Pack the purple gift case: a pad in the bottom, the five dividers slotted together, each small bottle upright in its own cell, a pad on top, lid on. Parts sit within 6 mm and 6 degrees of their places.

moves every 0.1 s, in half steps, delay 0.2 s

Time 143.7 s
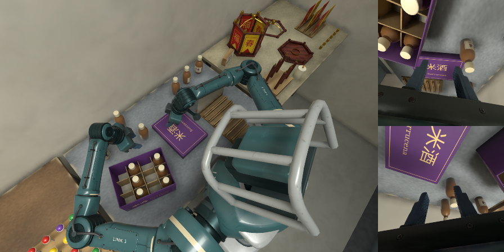C562 R485708370465593510483504402048e571662399 L451708345535591524445498584048e430675258

R534500606504524508500 L496504580493504514500e540470593
R534500606504522508500 L496502558495504511500
R536502606504522508500 L499504536497502508500
R535500604504522508500 L499502516
R535500604506522509500
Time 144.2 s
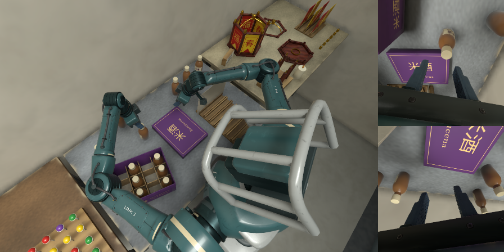C562 R495708399462590521462506408048e589661401 L451709367523596514450499587048e440668285

R535500604506524509500 L497500501
R535500604504524508500
R536502606504522508500
R536500606504522508500
R535500604504522508500e511496498
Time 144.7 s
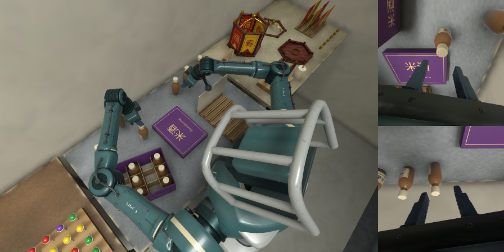C562 R504708427461586533443505418048e600663400 L451709369522597514450498587048e441667287

R535500604504522508500
R538500604506524509500
R538500604506524509500
R536500603504522508500
R534500602504522508500
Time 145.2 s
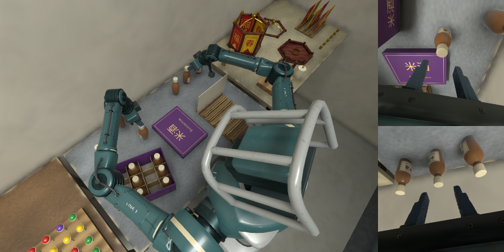C562 R516708459463581546425503434048e602664399 L450709369522597514450498587048e441667287

R533500596504520508500
R528500585504518508500
R519500560504514505500
R511500537502508504500
R505500518502504501500
